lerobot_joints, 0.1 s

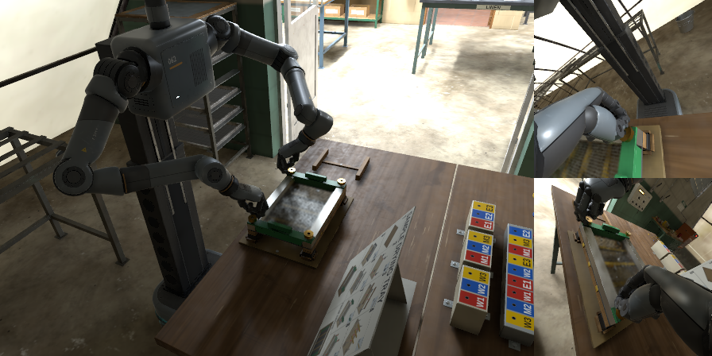R joints -4 55 -45 128 21 -46 21, 390 -135 104, 0 1 -100, 76 65 0, 0, tips 26 50 119, 25 59 124, 6 64 126, -14 43 56. L joints 40 52 -63 103 99 -82 -100, 390 146 99, -2 -1 -100, 86 51 -2, 0, tips 24 -58 115, 25 -64 126, 6 -55 123, -14 -43 56. Torso joints 818. Base. Camera 916 -933 893, -41 71 -57, 88 46 -6
{"right_j1.pos": -4.3, "right_j2.pos": 55.5, "right_j3.pos": -45.0, "right_j4.pos": 128.4, "right_j5.pos": 20.7, "right_j6.pos": -46.0, "right_j7.pos": 20.6, "right_grip.pos": 0, "right_thumb_x.pos": 25.6, "right_thumb_y.pos": 49.8, "right_thumb_z.pos": 118.9, "right_index_x.pos": 24.6, "right_index_y.pos": 59.4, "right_index_z.pos": 123.9, "right_middle_x.pos": 5.6, "right_middle_y.pos": 64.2, "right_middle_z.pos": 125.6, "right_ring_x.pos": -13.6, "right_ring_y.pos": 43.2, "right_ring_z.pos": 56.0, "left_j1.pos": 40.1, "left_j2.pos": 52.4, "left_j3.pos": -63.2, "left_j4.pos": 103.3, "left_j5.pos": 98.5, "left_j6.pos": -82.5, "left_j7.pos": -99.5, "left_grip.pos": 0, "left_thumb_x.pos": 24.1, "left_thumb_y.pos": -57.9, "left_thumb_z.pos": 114.7, "left_index_x.pos": 25.0, "left_index_y.pos": -63.8, "left_index_z.pos": 126.3, "left_middle_x.pos": 5.6, "left_middle_y.pos": -55.4, "left_middle_z.pos": 123.5, "left_ring_x.pos": -13.6, "left_ring_y.pos": -42.8, "left_ring_z.pos": 56.2, "t1.pos": 817.9, "forward.pos": 0.0, "left.pos": 0.0, "turn_left.pos": 0.0}

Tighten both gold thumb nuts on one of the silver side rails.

{"right_j1.pos": -4.5, "right_j2.pos": 55.5, "right_j3.pos": -44.9, "right_j4.pos": 128.4, "right_j5.pos": 20.6, "right_j6.pos": -45.8, "right_j7.pos": 20.5, "right_grip.pos": 0, "right_thumb_x.pos": 21.7, "right_thumb_y.pos": 65.4, "right_thumb_z.pos": 110.4, "right_index_x.pos": 23.6, "right_index_y.pos": 46.1, "right_index_z.pos": 118.6, "right_middle_x.pos": 5.6, "right_middle_y.pos": 45.9, "right_middle_z.pos": 117.2, "right_ring_x.pos": -13.5, "right_ring_y.pos": 43.2, "right_ring_z.pos": 55.9, "left_j1.pos": 40.0, "left_j2.pos": 52.4, "left_j3.pos": -63.1, "left_j4.pos": 103.3, "left_j5.pos": 98.3, "left_j6.pos": -82.5, "left_j7.pos": -99.4, "left_grip.pos": 0, "left_thumb_x.pos": 20.6, "left_thumb_y.pos": -62.9, "left_thumb_z.pos": 112.0, "left_index_x.pos": 23.0, "left_index_y.pos": -39.6, "left_index_z.pos": 117.0, "left_middle_x.pos": 5.6, "left_middle_y.pos": -43.0, "left_middle_z.pos": 116.8, "left_ring_x.pos": -13.4, "left_ring_y.pos": -42.1, "left_ring_z.pos": 56.9, "t1.pos": 817.9, "forward.pos": 0.1, "left.pos": 0.0, "turn_left.pos": 0.0}
